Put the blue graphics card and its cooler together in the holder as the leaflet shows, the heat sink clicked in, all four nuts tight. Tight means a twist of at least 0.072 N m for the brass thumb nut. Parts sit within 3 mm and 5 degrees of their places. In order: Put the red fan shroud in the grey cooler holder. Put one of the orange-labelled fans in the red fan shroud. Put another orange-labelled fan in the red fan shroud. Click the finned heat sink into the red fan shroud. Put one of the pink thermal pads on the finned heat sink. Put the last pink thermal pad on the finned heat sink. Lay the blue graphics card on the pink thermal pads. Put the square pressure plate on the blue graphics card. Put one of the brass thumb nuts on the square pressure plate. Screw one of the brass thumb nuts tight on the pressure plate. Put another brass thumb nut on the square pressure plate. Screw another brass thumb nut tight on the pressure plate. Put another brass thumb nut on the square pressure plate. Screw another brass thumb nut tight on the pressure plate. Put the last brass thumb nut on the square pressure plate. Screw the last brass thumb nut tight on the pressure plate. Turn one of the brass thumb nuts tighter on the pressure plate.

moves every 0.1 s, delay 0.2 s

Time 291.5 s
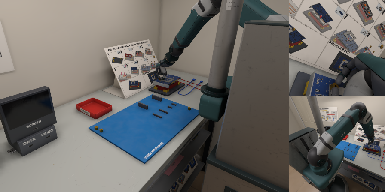C526 R528604527500600500453500588002t518534606i519558608m506544569e575490448

Rm500500497
hold
Rm500500497
hold
hold
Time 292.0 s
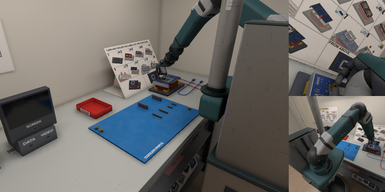C526 R528604527500600500453500588002t518534606i519558608m506544565e575490448

Rm500501499
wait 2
Ri500498499m500499501
Rt500499500i500504500m500499502
Rt500498500i501505500m500499503
Rt497498500i504503500m500500503
Rt493500500i507500500m500500503
